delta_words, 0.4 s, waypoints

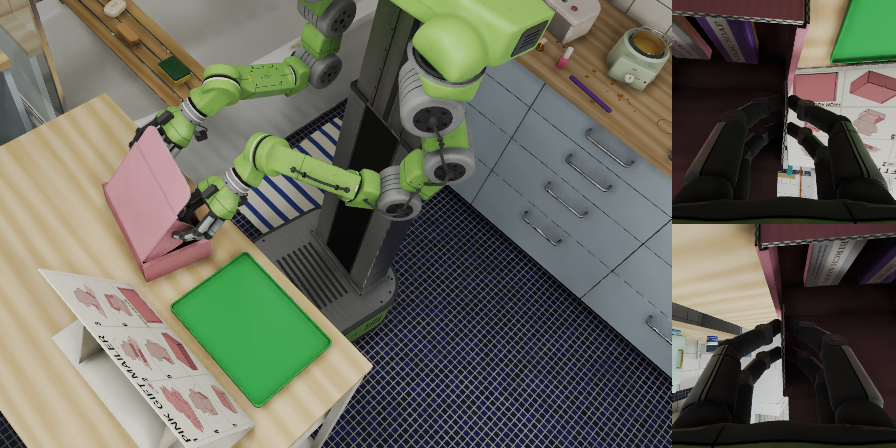R -262 1179 862, -68 62 -39, 49 -2 -87, 0, tips 19 -7 146, 18 6 146, -18 6 146, -18 -8 147. L -150 1179 682, -67 62 -42, 55 2 -84, 1, tips 18 10 147, 18 -7 147, -18 -9 147, -18 8 147. Base. Camera 2157, 13 84 52, 99 -15 0

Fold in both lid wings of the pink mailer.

R down 1 tipaway 0t500513494i500480490m500481490r500518491 L left 1 tipaway 0 open 20t500512499i500487500m500488500r500514499
